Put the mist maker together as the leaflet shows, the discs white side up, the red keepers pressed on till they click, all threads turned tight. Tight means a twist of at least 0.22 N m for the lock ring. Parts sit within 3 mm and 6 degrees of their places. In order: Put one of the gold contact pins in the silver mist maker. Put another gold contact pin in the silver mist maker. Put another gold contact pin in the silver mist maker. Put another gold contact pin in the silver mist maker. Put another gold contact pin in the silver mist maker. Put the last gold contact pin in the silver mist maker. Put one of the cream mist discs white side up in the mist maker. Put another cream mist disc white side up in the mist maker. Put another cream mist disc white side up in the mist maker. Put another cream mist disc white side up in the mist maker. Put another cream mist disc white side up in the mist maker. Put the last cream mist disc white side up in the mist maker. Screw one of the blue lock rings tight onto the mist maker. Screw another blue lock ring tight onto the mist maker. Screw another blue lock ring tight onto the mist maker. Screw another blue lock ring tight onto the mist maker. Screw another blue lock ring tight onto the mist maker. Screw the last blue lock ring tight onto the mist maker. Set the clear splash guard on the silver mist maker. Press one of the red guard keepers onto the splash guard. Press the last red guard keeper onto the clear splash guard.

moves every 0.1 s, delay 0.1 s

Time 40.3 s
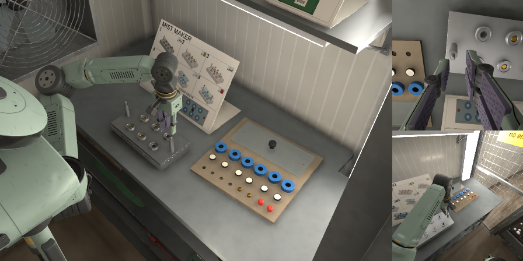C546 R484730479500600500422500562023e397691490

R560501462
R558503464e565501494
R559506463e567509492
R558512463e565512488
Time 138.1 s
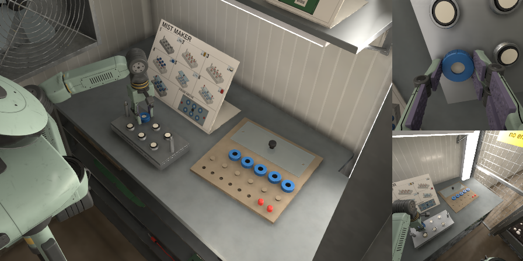C546 R454753520500600500414500450042e371711489

R500499499500515500500
R500499499500515500500
R500499499500514500500
R500499499500514500500
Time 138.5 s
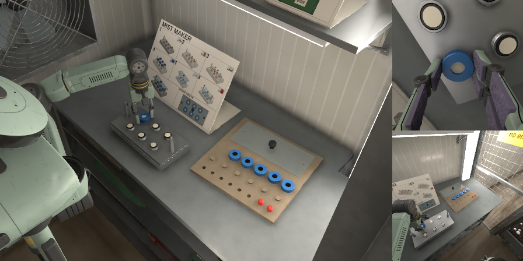C546 R454753520500600500405500469042e371708488

R500499499500514500500
R500499499500515500500
R500499499500515500500
R500499499500515500500
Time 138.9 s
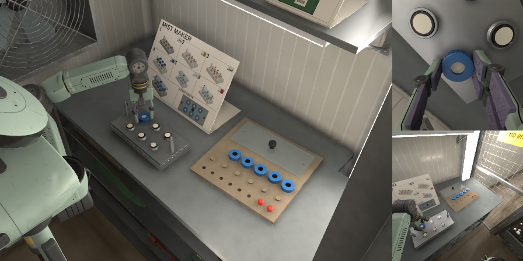C546 R454753520500600500401500490042e371710489

R500499499500514500500
R500499499500514500500e498493497
R500499499500514500500e498486495
R500499499500515500500
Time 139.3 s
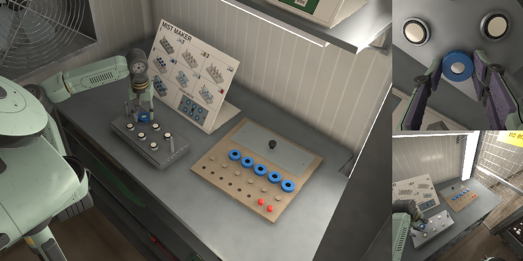C546 R454753520500600500401500510042e371710489

R500499499500515500500
R500499499500514500500
R500499499499515500500
R500499499499515500500
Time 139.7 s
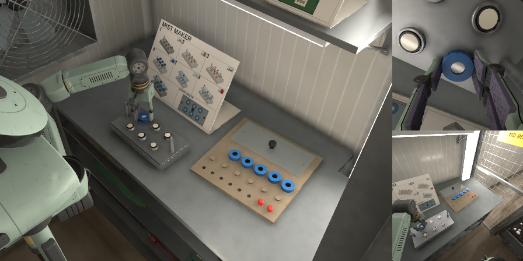C546 R454753520500600500405500530042e371709488

R500499499500515500500
R500499499500515500500
R500500500500497500500
hold
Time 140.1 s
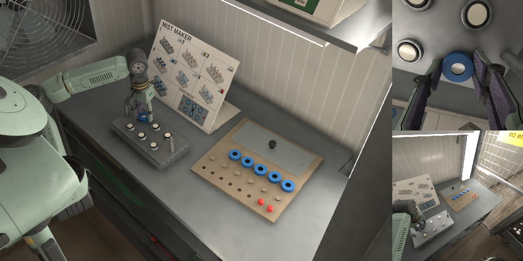C546 R454753520500600500412500547042e371710489

hold
hold
hold
R500500500500498500510
hold
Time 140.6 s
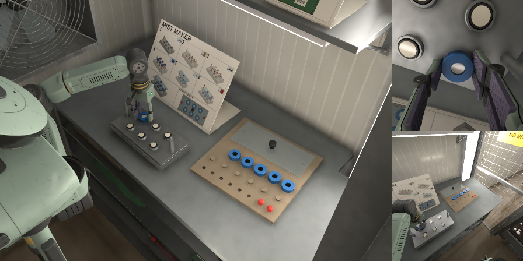C546 R454753520500600500408500540042e371710489

R500500500500499500500
hold
R500497500
R500489500
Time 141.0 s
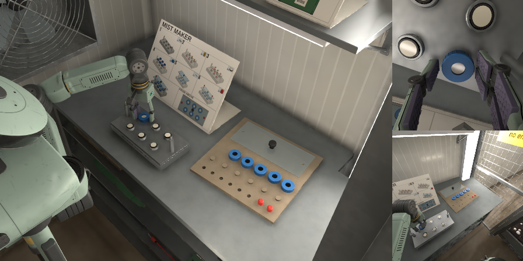C546 R454753520500600500408500539052e371710489

R503479499
R510470495500499500500
R522467490500494500500
R539471481500484500500
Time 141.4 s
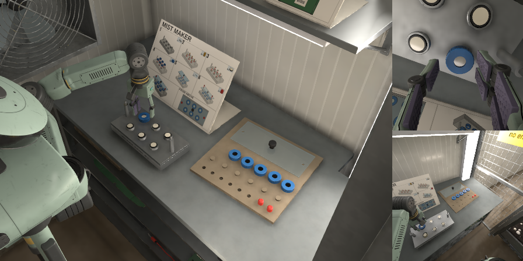C546 R455746519500600500407500538052e373706489

R552481475500473500504
R559490471500465500500
R562496470500459500500
R563499469500457500500e554488505
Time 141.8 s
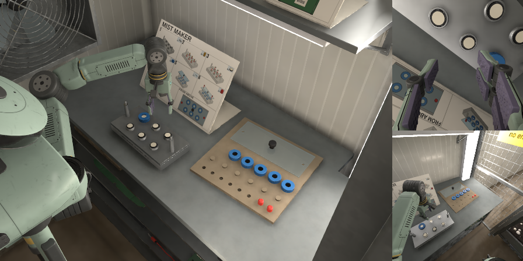C546 R474737510500600500400500506056e389696491

R564500469500457499500e557497506
R564501469500458499500e560502504
R562501470501458499500e559502499
R564503468501457499500e563506496
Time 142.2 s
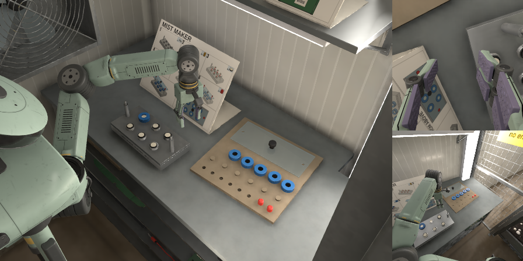C546 R500736498499600500414499449056e412693493

R563507469500458499500e560504491
R559515471500461499500
R551521475501467499500
R540530481501478499500
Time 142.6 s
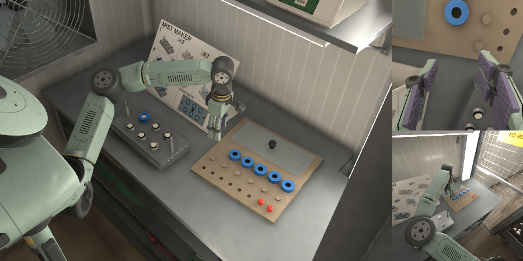C546 R526739485499600500457499410056e437694489

R526534489500488499500
R513531495
R504523499
R500512500
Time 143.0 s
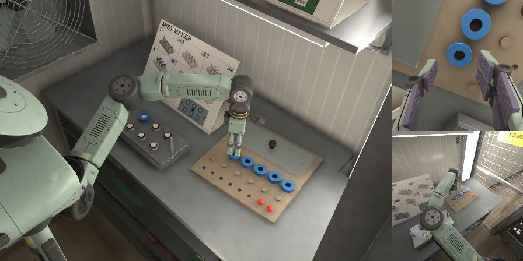C546 R538751479499600500478500402056e449698487

hold
R500500500
hold
R500502500
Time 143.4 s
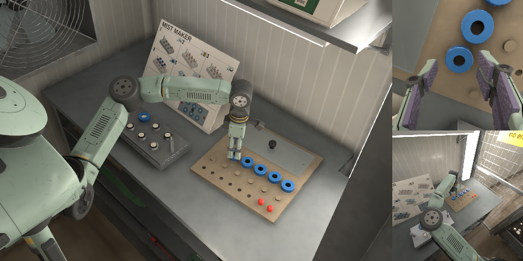C546 R538754479500600500478500403056e448700488

R500506500
R499510499
R499512499
R499510499
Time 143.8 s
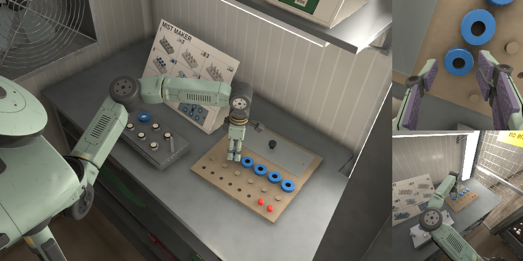C546 R538757479500600500478500403056e448701488

R500507500
R500505500
hold
R500502500
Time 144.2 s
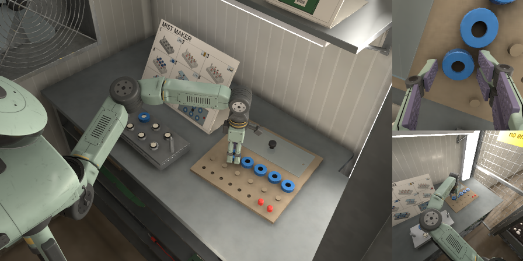C546 R538760479500600500478500403056e448702489

R500501500500500500482
hold
hold
hold
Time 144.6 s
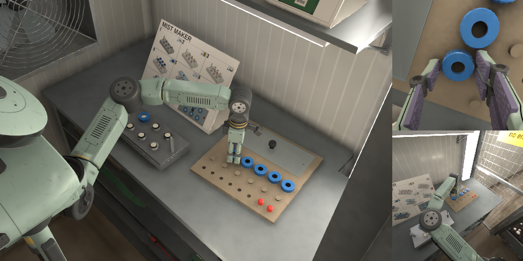C546 R538760479500600500478500403046e448702489

hold
hold
R500500500500500500494
hold
hold
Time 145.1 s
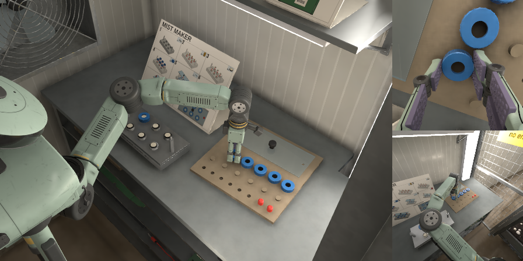C546 R538760479500600500478500403042e448702489

hold
hold
R500491500
R499481500
R494468502500498500500
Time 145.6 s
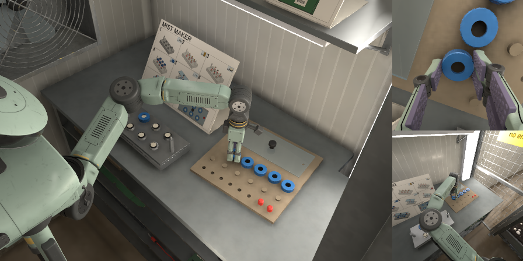C546 R538758479500600500478500403042e448702489

R486461504500495500500
R472462509500483500500e475488505
R460469512500469500500e464490509
R453478516500456501500e457498513
